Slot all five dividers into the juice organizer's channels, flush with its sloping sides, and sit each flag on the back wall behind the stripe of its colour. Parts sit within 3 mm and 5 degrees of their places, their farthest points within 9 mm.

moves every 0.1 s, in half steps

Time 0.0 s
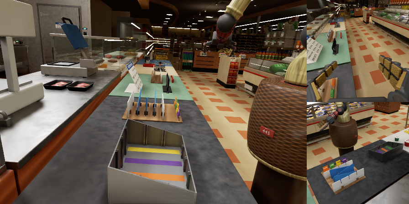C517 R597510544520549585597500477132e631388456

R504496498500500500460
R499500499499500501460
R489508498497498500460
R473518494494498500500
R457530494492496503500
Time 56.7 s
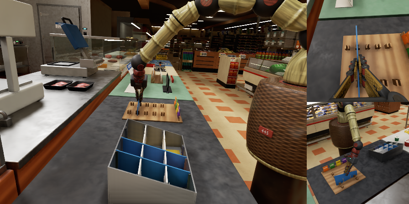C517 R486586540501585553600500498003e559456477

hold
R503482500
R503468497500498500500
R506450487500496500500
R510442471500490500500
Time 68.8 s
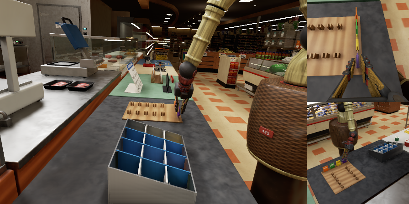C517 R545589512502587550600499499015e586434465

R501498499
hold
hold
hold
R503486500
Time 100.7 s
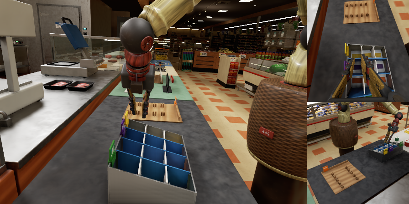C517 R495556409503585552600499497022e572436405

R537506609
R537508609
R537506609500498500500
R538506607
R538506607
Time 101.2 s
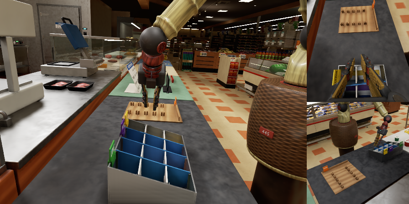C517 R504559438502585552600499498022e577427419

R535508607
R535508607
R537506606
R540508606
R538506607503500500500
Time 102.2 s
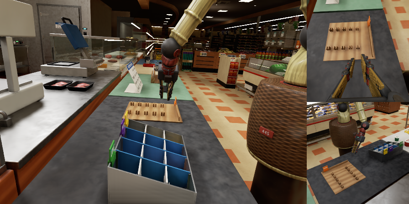C517 R523565495502585552600499497022e583421449

R538506604
R537506606
R537506606
R537506606
R538506604
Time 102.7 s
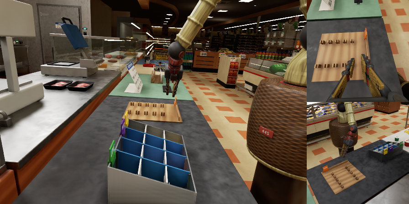C517 R532568524502585552600499497022e587422465

R537508606
R537510606
R537510606
R537512603503498500500
R535514602
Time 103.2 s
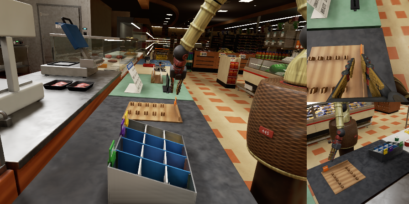C517 R542572552502585552600499498022e591426481

R533520589
R527520575
R517520550
R508516526
R503508508
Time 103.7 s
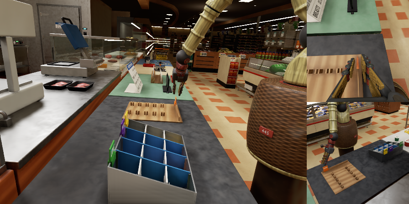C517 R546578567502585552600499498022e593433492

hold
hold
hold
R503498500
hold
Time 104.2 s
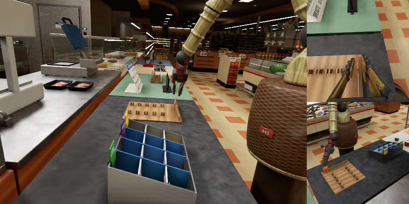C517 R546579567502585553600499498022e593434492

R503498497
R500498494
R500496494
R501496496
hold
hold
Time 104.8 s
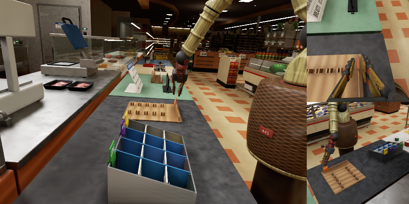C517 R546579566502585553600499498022e593434492

R504506498
R504516498499500501500
R504530498
R501536501
R504536498
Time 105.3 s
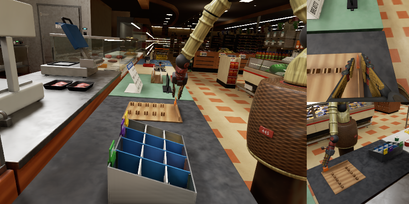C517 R546585566502585552600499498022e591439493

R501526499500502503478
R503514497
R505508497500500500500
R504502498
hold
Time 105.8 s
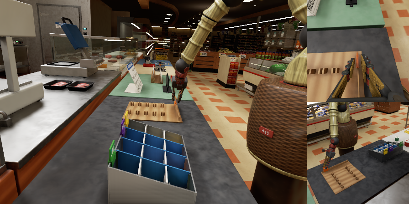C517 R546590566502585552600499498020e590443494

hold
hold
hold
hold
hold
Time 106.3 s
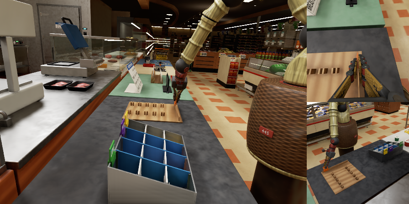C517 R546590566502585552600499498003e590443494

hold
R504494498
hold
hold
hold
R504484498
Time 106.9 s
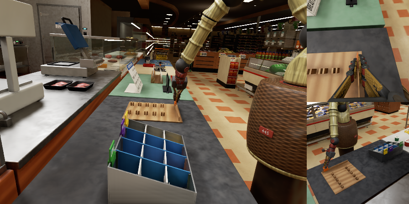C517 R546590566501585552600500498003e590442494

R503470494
R496456480
R489450461
R478452435
R470460411
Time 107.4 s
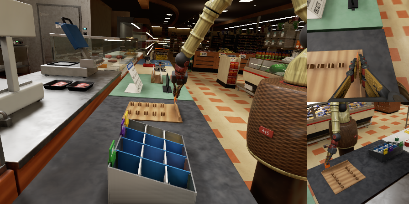C517 R543580558501585552600500498003e591434488

R465466398
R465468396
R466470397
R466472397
R466472397
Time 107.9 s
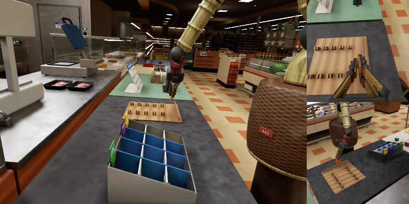C517 R534572531502585553600499498003e587426471

R463472397
R462474396
R465476396
R465476396
R463474394
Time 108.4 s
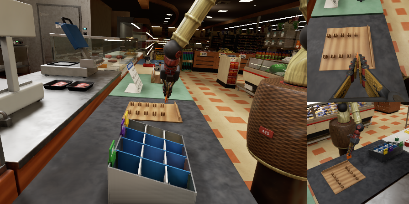C517 R524566504502585553600499498003e584422455

R465474396
R465474396
R463474394
R463474394
R463474394
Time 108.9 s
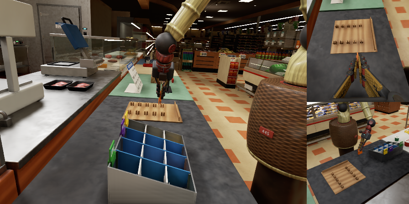C517 R514559476502585553600499498003e581420440

R465474396
R463474397
R463474397
R466474397
R466472397500500500500
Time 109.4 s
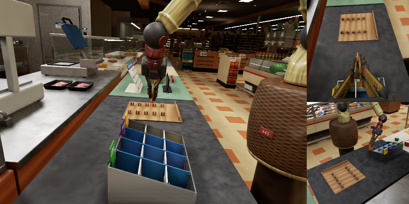C517 R504553449502585553600499498003e578421426

R466474397
R463474397
R463476397
R465476398
R465480398
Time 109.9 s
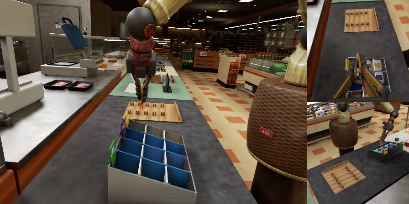C517 R494547421502585553600499498003e574427412

R465482398
R465490398
R464500400
R467516403
R468530410500500500500
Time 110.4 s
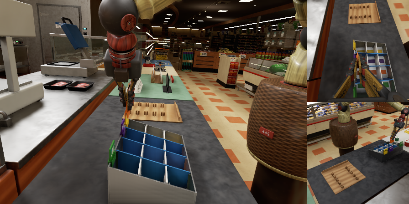C517 R485547393503585553600498498003e568441398

R477546433
R485556460499500501500
R495548485
R499530499
R502512504
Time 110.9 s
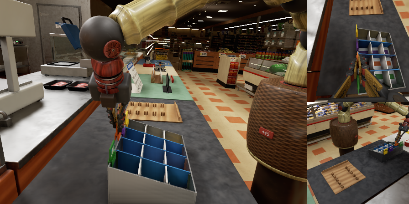C517 R480559382503585553600498497003e564456391

hold
hold
hold
hold
hold
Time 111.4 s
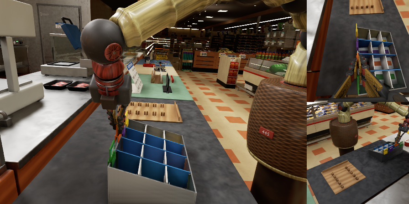C517 R480560382503585553600498497003e564457391

R502496507
R500496508
hold
hold
hold
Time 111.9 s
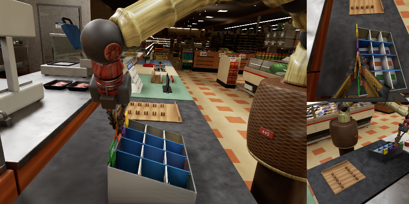C517 R480560382503585553600498497003e564457391

R503504503
R503514503
R502518504
R502516504
R502516504
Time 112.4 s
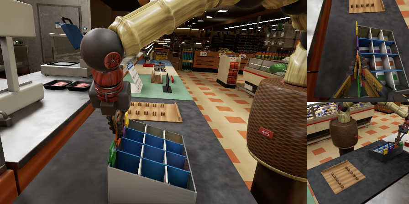C517 R480564382503585553600498497003e563460391

R503518503
R503516503
R503512503
hold
hold
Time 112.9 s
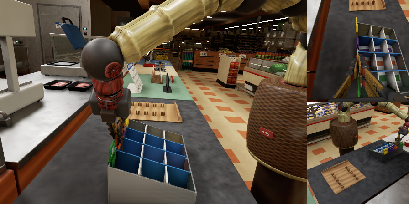C517 R480568382503585553600499497003e563463391

hold
hold
R502498504500500500516
hold
hold
R503496503
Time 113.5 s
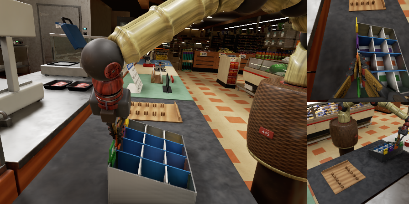C517 R480569382503585553600498497005e563463391

hold
hold
hold
hold
R502494504
R502484504
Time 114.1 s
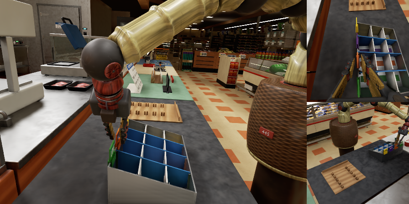C517 R480568382503585553600498497022e563463391

R503468503500500500540
R504444504500500500540
R509422505500500500540
R528408511499500501540
R551408519500502500540
